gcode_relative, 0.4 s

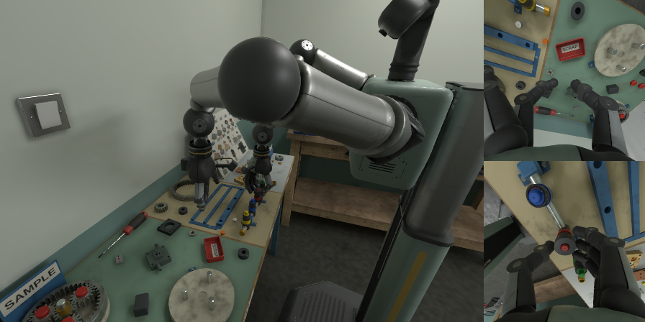R 419 79 78, 1 -1 -100, 98 -21 1, 32, tips 0 -24 145, 23 22 146, 0 25 147, -23 20 146. L 468 361 172, -1 0 -100, -43 90 1, 20, tips 0 19 145, 23 -102 129, 0 -18 147, -23 -102 129. Base. Camera 120 790 553, 43 -80 -42, -88 -48 3

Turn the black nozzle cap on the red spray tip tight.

T1 G91 G1 X-0.1 Y1.2 Z-0.5 A0.5 B-0.2 C-28.1 S13.4
T1 M100 (thumb) 0.0 15.1 -4.9
T1 M100 (index) 0.0 -2.8 -2.0
T1 M100 (middle) 0.0 -8.2 -1.9
T1 M100 (ring) 0.0 -4.4 -2.1
T2 G91 G1 X0.0 Y0.0 Z0.0 A0.0 B0.0 C0.0 S20.4
